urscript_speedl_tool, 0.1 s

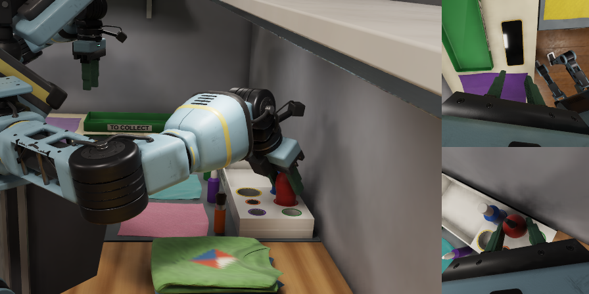R 146 381 1086, 42 80 43, 72 0 -69, 44. L -342 300 1603, 0 100 0, -19 0 -98, 40. Base. Camera 1239, 1 28 96, 100 -5 0

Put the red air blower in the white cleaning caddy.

speedl(in_tool([-0.018, 0.000, 0.025, 0.00, 0.00, 0.00]), a=5) # right
rq_move(176) # right
speedl(in_tool([0.000, 0.000, 0.000, 0.00, 0.00, 0.00]), a=5) # left
rq_move(161) # left
set_base([0.000, 0.000, 0.00])
